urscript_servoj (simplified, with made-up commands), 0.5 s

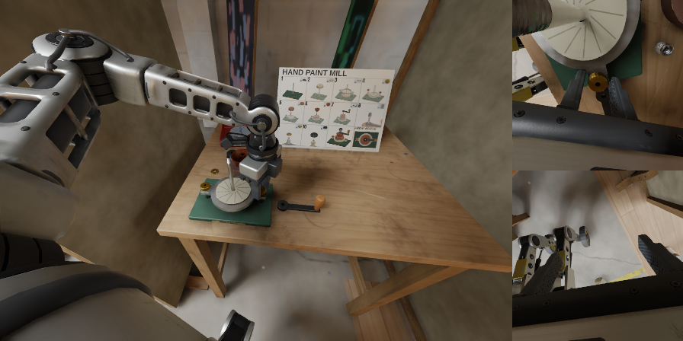R joints 18 130 -22 131 121 -67 20, 269 -380 155, 0 0 -100, 0 -100 0, 110. L joints 107 41 -113 114 -83 74 151, 399 152 66, 1 0 -100, 99 -14 1, 35. Torso joints 372. Base. Head 25 42. Camera 116 35 411, 67 31 -67, 42 -91 0
right: servoj([0.3104, 2.2692, -0.3905, 2.2803, 2.1055, -1.1651, 0.3476])
right: rq_move(0)
left: servoj([1.8690, 0.7205, -1.9667, 1.9818, -1.4445, 1.2995, 2.6343])
left: rq_move(174)
set_torso([0.372])
set_base([0.000, 0.000, 0.0000])
set_head([0.4350, 0.7364])

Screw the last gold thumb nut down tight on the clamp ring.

right: servoj([0.3119, 2.2700, -0.3903, 2.2797, 2.1067, -1.1660, 0.3466])
left: servoj([1.8698, 0.7197, -1.9677, 1.9820, -1.4443, 1.2991, 2.7510])
left: rq_move(229)
set_base([0.000, 0.000, -0.0002])
set_head([0.4339, 0.7359])
